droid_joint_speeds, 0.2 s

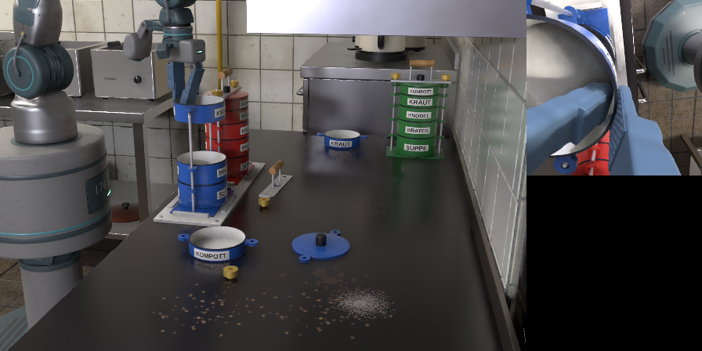R joints 18 7 122 0 51 -78, 420 -124 222, 0 0 -100, -87 49 0, 4. Torso joints 19. Base. Camera 770 -1426 505, -12 94 -32, 99 13 0

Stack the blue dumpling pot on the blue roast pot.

[0.01, 0.22, 0.17, 0.00, -0.38, 0.00, 1.00, 0.000, 0.000, 0.000, 0.00]
